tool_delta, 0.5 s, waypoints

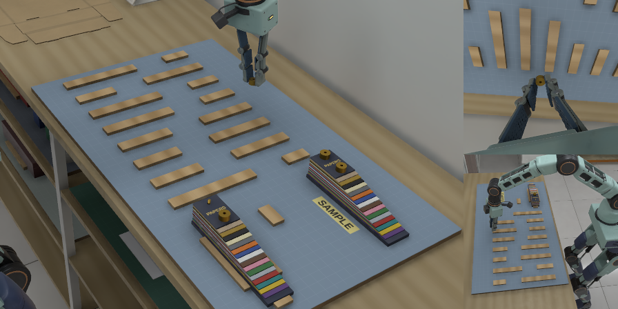R 91 778 1337, 11 99 7, -80 5 59, 19. Base. Camera 894, 3 60 80, 100 -5 0

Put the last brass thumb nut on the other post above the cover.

R634440487485506411495 B500500500
